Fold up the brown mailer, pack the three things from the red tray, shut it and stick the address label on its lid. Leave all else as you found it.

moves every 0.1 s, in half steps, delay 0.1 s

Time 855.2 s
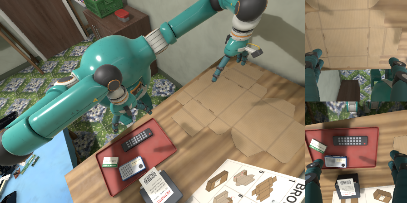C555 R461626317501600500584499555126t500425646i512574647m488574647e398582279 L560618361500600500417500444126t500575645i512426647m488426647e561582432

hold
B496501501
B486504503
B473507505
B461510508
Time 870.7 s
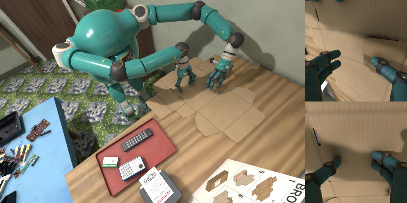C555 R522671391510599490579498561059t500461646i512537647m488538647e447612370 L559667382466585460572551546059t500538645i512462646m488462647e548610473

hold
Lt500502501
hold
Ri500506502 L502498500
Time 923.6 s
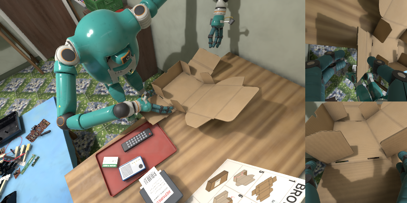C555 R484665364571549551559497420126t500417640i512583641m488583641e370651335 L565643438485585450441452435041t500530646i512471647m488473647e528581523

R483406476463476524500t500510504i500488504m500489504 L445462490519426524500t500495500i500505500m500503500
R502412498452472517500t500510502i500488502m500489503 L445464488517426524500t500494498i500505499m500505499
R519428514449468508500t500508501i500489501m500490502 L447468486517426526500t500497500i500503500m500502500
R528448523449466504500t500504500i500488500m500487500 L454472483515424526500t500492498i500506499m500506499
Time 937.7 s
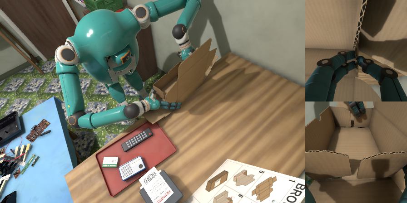C555 R495668372569542559567491427126t500403630i512595633m488594634e380656339 L538661406536586463572500569000t500509645i512494646m488496646e545599497

hold
R498500500500502500500i500499501
R496500498500504500500t500501500i500501500
R496500498500506500500t500498499i500502499m500502499
R498500496t500498498i500502499m500503499
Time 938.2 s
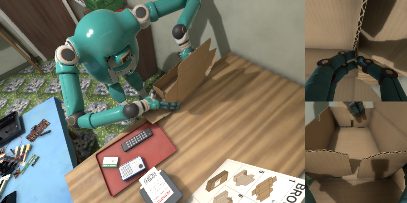C555 R494668371570542557566491425126t500404630i512595633m488594634e379656339 L538661407536586463572500569000t500509645i512494646m488496646e545599497

R498502498500502500500i500502499m500502499
Rt500499499
R500500500
L500502500
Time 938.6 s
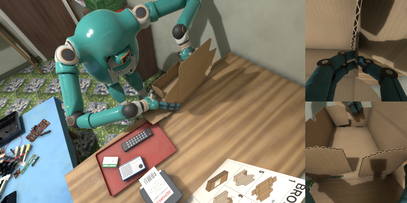C555 R494668371571542556565491424126t500401628i512598632m488597633e378656339 L538661407536586463572500569000t500509645i512494646m488496646e545599497

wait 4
Rt500501501
hold
hold
Rt500499500i500496502m500498500
hold
Ri500496502m500497501 L498504502
Ri500501499m500496502
Rt500504503i500498502m500498502 L500502500
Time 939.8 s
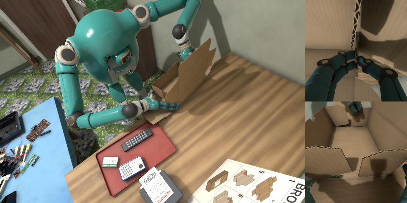C555 R494668371571542556565491424126t500399627i512594634m488594634e378656339 L538661407536586463572500569000t500509645i512494646m488496646e545599497

Rt500512508i500491505m500492505
Rt500520512i500484509m500486508 L500502500
Rt500520512i500482509m500484508
R502500500t500521511i500478510m500482507
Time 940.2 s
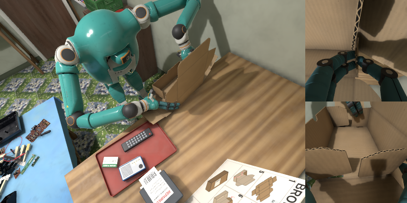C555 R494668371571542556565491424126t500410634i512589637m488585639e378656339 L538661407536586463572500569000t500509645i512494646m488496646e545599497

Rt500514508i500482508m500485506
Rt500510506i500486507m500488505 L500500500
Rt500508505i500490505m500491504 L498502500
Rt500505503i500493504m500494503
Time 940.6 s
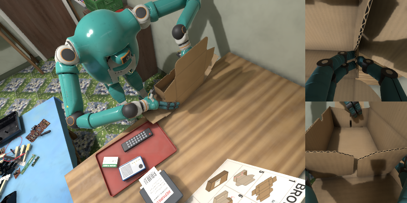C555 R494667371572542556564491424126t500410635i512586638m488583640e378656339 L538661407536585463572500569000t500509645i512493646m488496646e545599497

Rt500503502i500495503m500495502
Rt500501501i500496502m500496502
Rt500499500i500497502m500497502 L500500500
Rm500498501
Ri500498501m500499501
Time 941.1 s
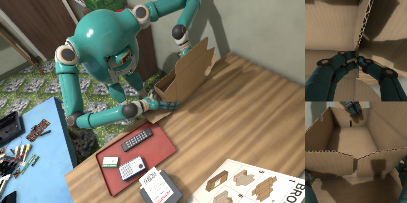C555 R494668371572542556564491424126t500408634i512587638m488584640e378656339 L538661407536585462572500569000t500509645i512493646m488496646e545599497

Rt500500499i500499501m500500499
Ri500499500m500502499
Rt500499499i500499500m500502498 Lt500488495i500510495m500509496
Rt500500501i500498501m500501500 Lt500501500i500501500m500501500
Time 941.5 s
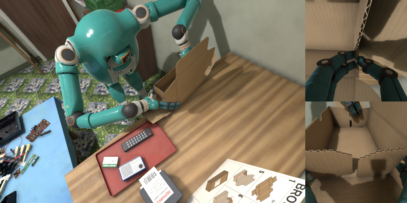C555 R494668371571542556565491424126t500407632i512589637m488585639e378656339 L538661407536585462572500569000t500509645i512493646m488496646e545599497

Rt500504503i500495503m500498501 Lt500502500i500499500m500499500
Rt500509506i500491505m500493504 Lt500502500i500497500m500497500
Rt500511506i500489505m500491504 Lt500503500i500496500m500496500
Rt500507504i500492504m500494503 Lt500507500i500491500m500488500
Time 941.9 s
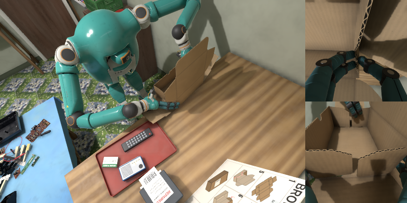C555 R494668371571542556565491424126t500408634i512587638m488584640e378656339 L538661407536586463573500569002t500512645i512491646m488494646e545599497

Rt500504502i500494503 Lt500517500i500484500m500481500
Rt500502502i500496503m500497502 Lt500521500i500479500m500476500
Rt500501501i500497502 Lt500516500
Rm500496502 Li500489500
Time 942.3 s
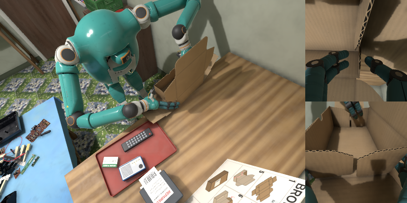C555 R494668371571542556565491424126t500408634i512586638m488583641e378656339 L538661407536586463573500569037t500529646i512475646m488475647e545599497

Rm500497501
Rt500501501i500499501m500499501
Rm500501500
Rt500501500i500500501m500501499
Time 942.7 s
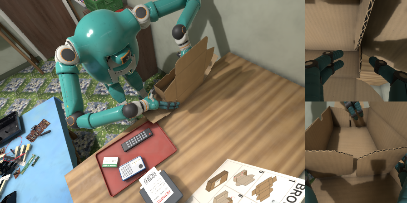C555 R494668371571542556565491424126t500407634i512587638m488583641e378656339 L538661407536586463573500569049t500534645i512467646m488467646e545599497

Rt500501500i500499500m500501499 L500484502
Rm500501499 L498458502e495474508
Rm500501499 L496436504502506500500e491464511
Rt500503502i500495503m500499500 L493428507506516499500e488464517
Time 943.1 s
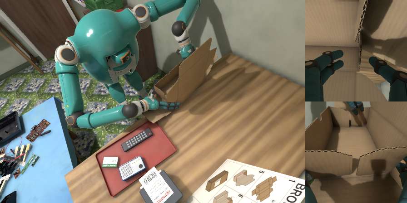C555 R494668371571542556565491424126t500407633i512590637m488585639e378656339 L538655407535586462573500568050t500534645i512467646m488467646e544597498

Rt500505504i500492504m500496502 L490432515516536500500e485466525
Rt500509506i500489506m500493504 L485438523526562499500e483468526
R500502498t500511506i500488506m500491504 L483450526532578498500e485472523
R497502494500502500500t500508505i500491505m500493503 L485458528533586496500
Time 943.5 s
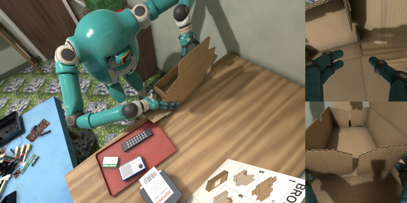C555 R494668371571542556565491424126t500410635i512585639m488582641e378656339 L534640412521592467595490531050t500534645i512467646m488467646e541587504

R495500489500504500500t500503502i500496502m500496502 L493462529527588493500
R495500487500504500500t500499500i500498501m500501500 L501472530517588488500
R493500487500504500500t500503502i500493504m500500501 L510480535508590483500
R494500485500504500500t500497499i500507496m500512494e489490493 L516484536500590480500
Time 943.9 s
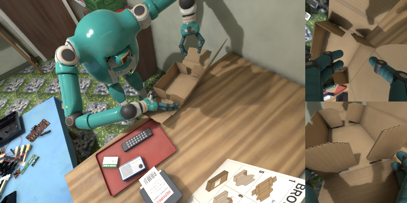C555 R493668368573542554563491423126t500412636i512583640m488579642e377656338 L533634418509595471594482472050t500534645i512467646m488467646e538585508

R495500487500504500500e491490493 L520486536498590480500
R495500489500504500500t500496498m500509494e492496497 L522490537496590479500
R497502492e494500501 L526494535494590479500
Re498500500 L520498522496558485500
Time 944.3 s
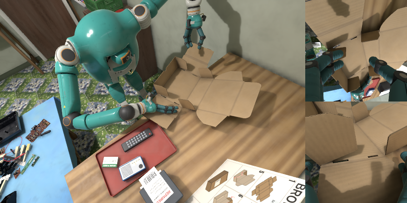C555 R492668366574542552560491421126t500409636i512589637m488589637e375655337 L538631426502594465553469421050t500534645i512467646m488467646e529579520

R500500500 L509500507499520494500
L502502500
hold
L500500500500500500500
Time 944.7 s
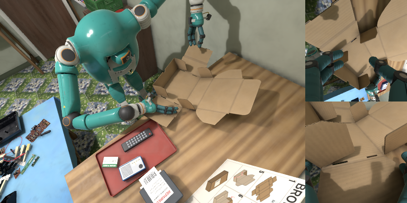C555 R492668366574542552560491421126t500409635i512589637m488590636e374655337 L540631428500593463537466413050t500534645i512467646m488467646e527578523

L507502507498516496500
L520506518495540487500
L537516526490558481500
L553528532484566478500e481504524
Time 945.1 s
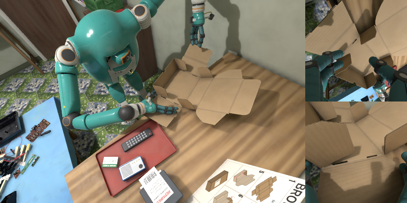C555 R492668366574542552560491421126t500409635i512589637m488590636e374655337 L544633431497592460510461409050t500534645i512467646m488467646e524577526

L561536533483568476500
L563540531483568474500
L561540531483568474500
R500500500 L561538531481568474500
